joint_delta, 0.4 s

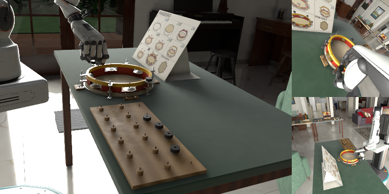R joints -35 22 118 -60 71 116, 491 148 55, -1 1 -100, 28 -96 -1, 14, tips 25 41 154, 25 91 157, 9 62 101, -14 58 86, -31 57 77. Torso joints 489. Base. Camera -146 -936 426, 61 69 -38, 76 -64 6

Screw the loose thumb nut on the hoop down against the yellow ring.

R543376687278162445499t500500501i499500500m500500503r500499505l501500503 B500500500
